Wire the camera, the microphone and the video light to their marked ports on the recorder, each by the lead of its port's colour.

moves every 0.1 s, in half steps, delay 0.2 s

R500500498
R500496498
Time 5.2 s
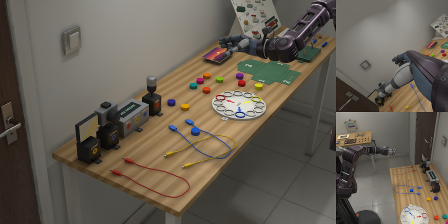C532 R549667622404527496495498600081t513490603i518589604m503590605r489590602l476588586e641632636

R500484498e500486500
R500468500e500468500
R502454500e500454500
R502444498e502450502
R500440498e504450501
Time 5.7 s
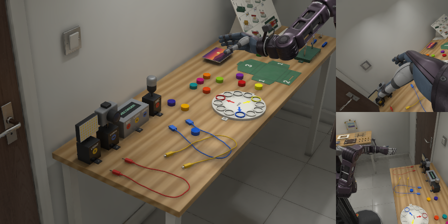C532 R549664622404527496495498600081t513490603i518589604m503590605r489590602l476588586e641630636

R500446498e502452500
R500454498e500454500
R500458498e498454500
R500454498e500452500
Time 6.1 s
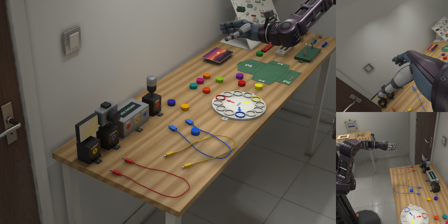C532 R549653622404527496495498600081t513490603i518589604m503590605r489590602l476588586e642620637

R500454498e500452500
R500452498e500452500
R500452498e500454500
R500458498e500456500
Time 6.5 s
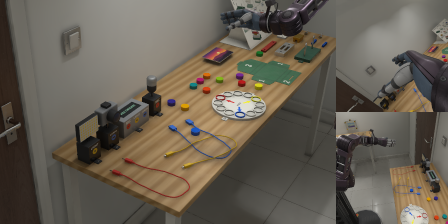C532 R549644622404527496495498600081t513490603i518589604m503590605r489590602l476588586e642611637

R500468498e496458499
Re496474499
hold
hold
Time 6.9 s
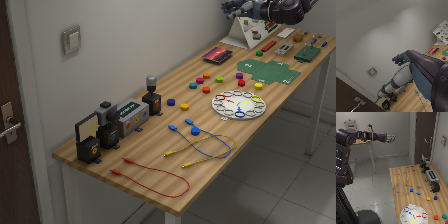C532 R549636622404527496495498600081t513490603i518589604m503590605r489590602l476588586e642602636

hold
hold
hold
hold
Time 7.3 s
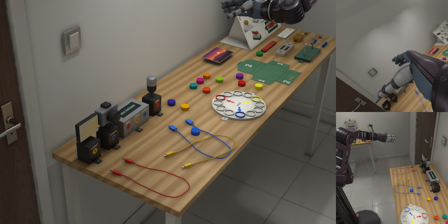C532 R549636622404527496495498600081t513490603i518589604m503590605r489590602l476588586e641601636

R498504498500498498500
R496514501499496494500e490506519
R492526503499492490500e482514535
R486538504496488486500e474522548
R483546506496484482500e469530559
R483558508495482478500e465540571
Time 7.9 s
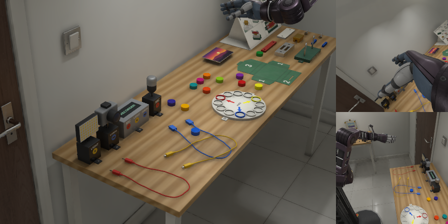C532 R549638622405530493492499600081t513490603i518589604m503590605r489590602l476588586e640602639

R483566512495478478500e462552582
R484574516493476479500e462566592
R487578522493476479500e465580598
R490584528491476479500e469596601
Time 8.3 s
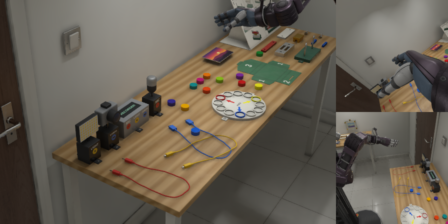C532 R546648623410541483483503598081t513490603i518589604m503590605r489590602l476588586e633610652

R493592535491476481500e477610602
R498598545492478483500e489624600
R505602554494480487500e502632594
R512606561496484486500e516642589
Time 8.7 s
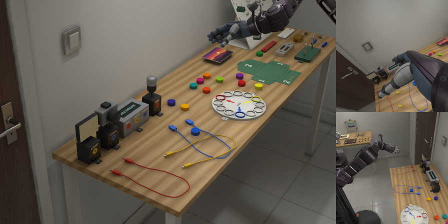C532 R544664628421551467468511594081t513490603i518589604m503590605r489590602l476588586e627627672

R519610568498488488500e533642580
R530618575502490488500e550642570
R541618577507494489500e562634558
R551620580511496489500e577626546
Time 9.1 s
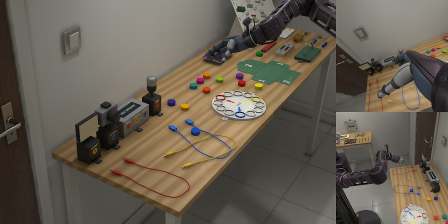C532 R545684638431557456458519589081t513490603i518589604m503590605r489590602l476588586e629654689

R559618581513498488500e585612535
R569616580516498486500e594596528
R579612576518500485500e597582519
R582600572522500483500e594564512
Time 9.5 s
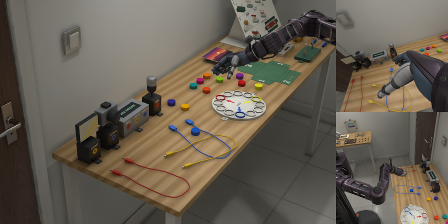C532 R553707654438564456456518588081t513490603i518589604m503590605r489590602l476588586e643678698

R585590565522500483500e592550506
R582578558522498483500e585536503
R577568550522498483500e575524500
R570554541520498483500e564516498
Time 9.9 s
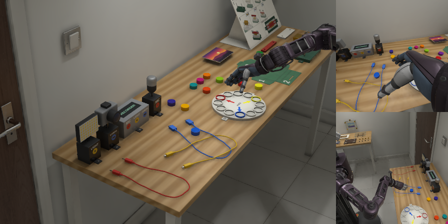C532 R570730671446577466457510590081t513490603i518589604m503590605r489590602l476588586e661691701

R559542533518498485500e552510497
R548532524515496488500e542504498
R534522516509498491500e530500500
R521512509505498495500e520498499
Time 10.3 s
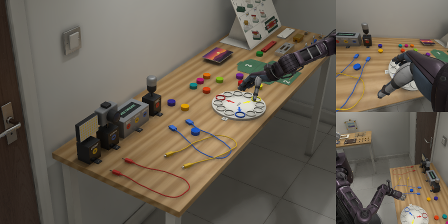C532 R583741680454585475456503590081t513490603i518589604m503590605r489590602l476588586e674695701

hold
R502502500
hold
R500500498
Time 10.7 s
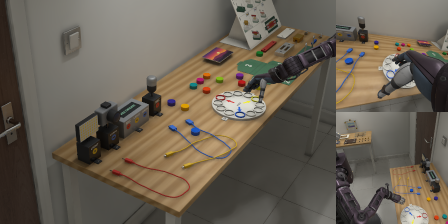C532 R590746684459589479455500589081t513490603i518589604m503590605r489590602l476588586e679695701

hold
hold
hold
R499498496
hold
R499498496
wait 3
Ri499500500m500490501r500495501l500499500
Ri497500500m500463490r500472498l501485506
Ri496500500m501451469r501448478l504459500
Ri496500500m502464462r502454460l506448478
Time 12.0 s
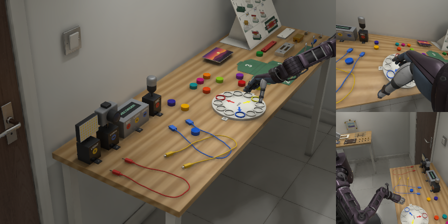C532 R590745683459589479455500589081t513490603i518589604m503587606r489589602l476587586e679695701

Rm501484471r501476459l504464462
Rm501496488r501495475l501487468
Rm500498494l500499484
Rm500500496r500500497
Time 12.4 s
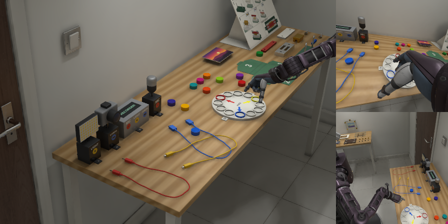C532 R590745683459589479455500589061t513490603i513589604m505538569r491534566l482533568e679695701

Rl500500497 B501501500
Rr500500499l501500498 B504506502
B510514504
Rl500501499 B516523507
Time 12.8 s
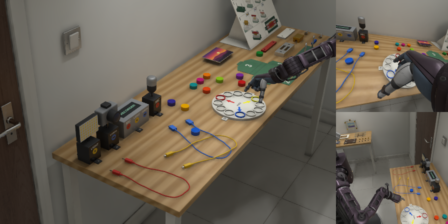C532 R590745683459589479455500589061t513489603i513589604m505537563r492534556l482532551e679695701

Rl500501500 B521531509
B525537511
B529543512
B533548514
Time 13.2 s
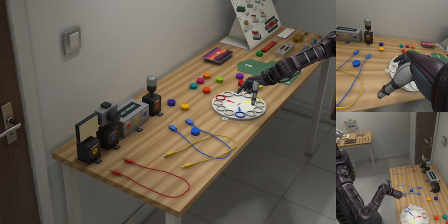C532 R579745677459589479453500588061t513489603i513589604m505537562r492534555l482533550e667696696

B536553515
B538556516
R498500498 B540559517
B540559518
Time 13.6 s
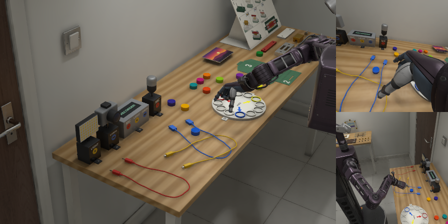C532 R555745662460589477450500586061t513489603i513589604m505537562r492534555l482533550e642695685

B540560518
B538558517
B537555516
B535552515
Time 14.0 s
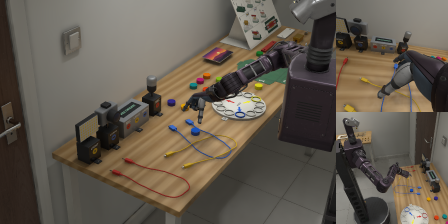C532 R524746642462589475445500584061t513489603i513589604m505537562r492534555l482533550e610695669

B532547513
B529543512
B525536511
B520529509
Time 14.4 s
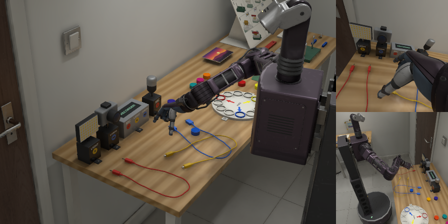C532 R498746623463589473442500581061t513489603i513589604m505537562r492534555l482533550e584695654

B514520506
B508512503
hold
hold
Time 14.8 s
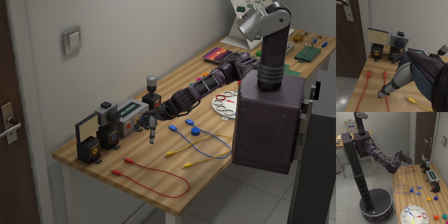C532 R483746611464589472440500580061t513489603i513589604m505537562r492534555l482533550e568695644

hold
hold
hold
E498500
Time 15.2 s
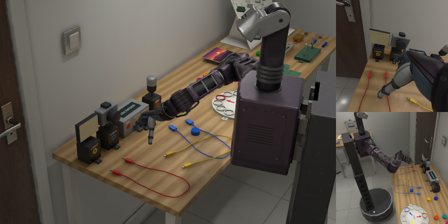C532 R483746611463589472440500580061t513489603i513589604m505537562r492534555l482533550e567695644

E482501
E455503
E421505
E390507
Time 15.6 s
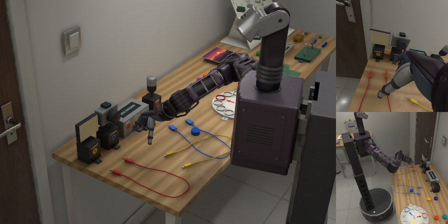C532 R482745610464589472440500580061t513489603i513589604m505537562r492534555l482533550e567695644

E365508
E351509
E348510
E357509
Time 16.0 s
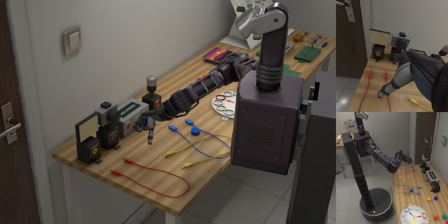C532 R483745610464589472440500580061t513489603i513589604m505537562r492534555l482533550e567695643

E377508
E408506
E444504
hold
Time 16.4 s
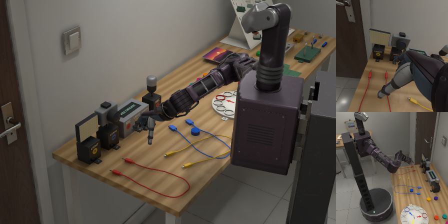C532 R483745611464589472440500580061t513489603i513589604m505537562r492534555l482533550e567695643

hold
hold
hold
hold
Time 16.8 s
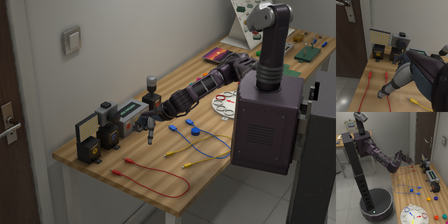C532 R483745610464589472440500580061t513489603i513589604m505537562r492534555l482533550e567695643

hold
R503502503499504497500t500505501i500494501
R508504508497508497500t500510499i500486495
R513506516492516492500t500512495i500485490
R518508523489524489500t500513488i500488487
R522510531488530486500t500511488i500492492
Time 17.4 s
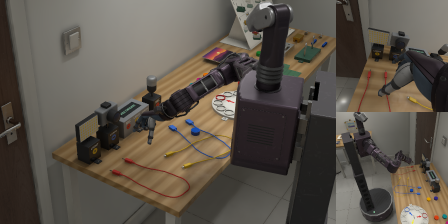C532 R483746611464589472441501581056t513492604i513584605m505537562r492534555l482533550e567695644

R525512534489534485500t500508492i500497496
R526514535489536485500t500504496i501497499
R528514536489536485500t500502499i500499499
R528512536492538488500t500506499i501492498m500500499r500500499l500500499
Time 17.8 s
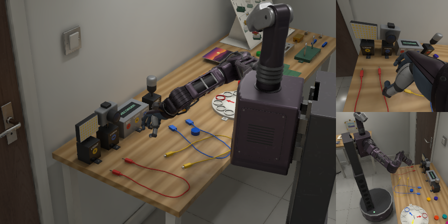C532 R487748617466590472458512590030t513510592i513567592m505537562r492534555l482533550e568694644

R529510538494538489500t500501500i500499500m500499500r500499500l500499500
R530508541497538492500i500501501e509488504
R531506544501538494500m500500501e506476507
R533504545503540497500e501464509
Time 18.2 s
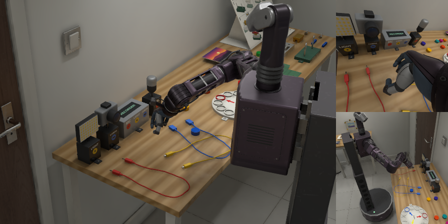C532 R493750625467591475483520596022t513514590i514562590m505537562r492534555l482533550e570693644

R534504547505540498500r500501500l500501500e493452510
R535504550506540501500e492448509
R535502550508540501500e492452508
R534504547508540501500e491460505
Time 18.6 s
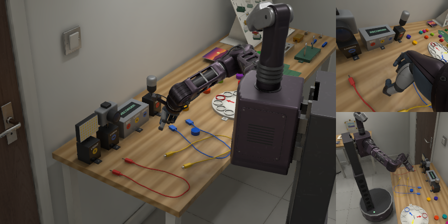C532 R499752634464592485509520598026t513513591i513565592m505537563r492533555l482532550e570687646

R535508545510540502500e488466503
R535514545511538500500e484472502
R535522545511538500500e478480500
R535530545513540499500e470486498
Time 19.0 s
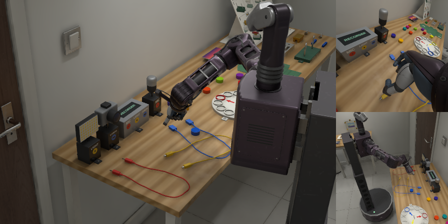C532 R506753644460592499534515593026t513513591i513565592m505537563r492534556l482533550e568679647

R534536543513540499500e463496495
R532536542515538500500e466506494
R531536539515536500500e470512494
R530536537514534502500e473520493
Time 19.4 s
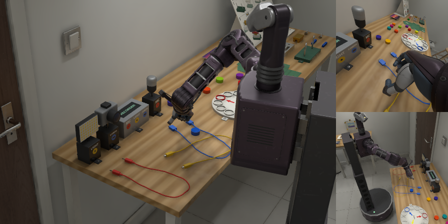C532 R512757653462591515555509583026t513513591i513565592m505537563r492534556l482533550e563676647

R527532533514530502500e473516493
R520524524512522503500e481516494
R513514514508514501500
R508506508504508500500
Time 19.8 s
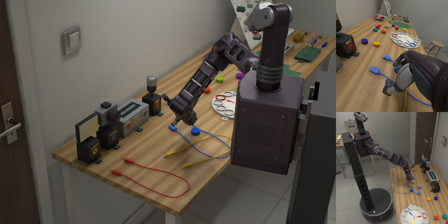C532 R518765662467588534575502567026t513513591i513565592m505537563r492534556l482533550e557679645

R504502502
hold
hold
hold
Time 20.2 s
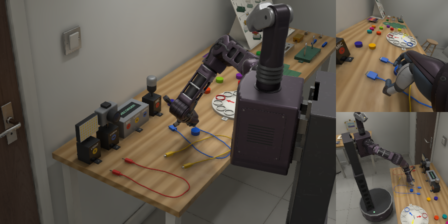C532 R520767665469587540579500561026t513513591i513565592m505537563r492534556l482533550e556680645

R497504503
R492512508
R484526517
R479534524
R476540527
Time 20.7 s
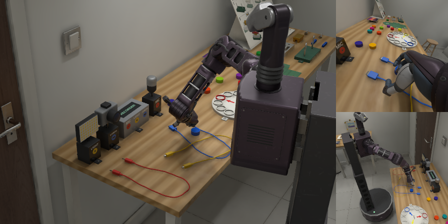C532 R520768666469587540579500561026t513513591i513565592m505537563r492534556l482533550e555681645

R476540527
R481536520
R487530514
R492526509499500502500
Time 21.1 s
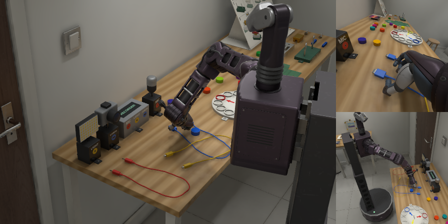C532 R515776671470587540579500561026t513513591i513565592m505537563r492534556l482533550e549686642

R494522508
R496516505
R497512503
hold
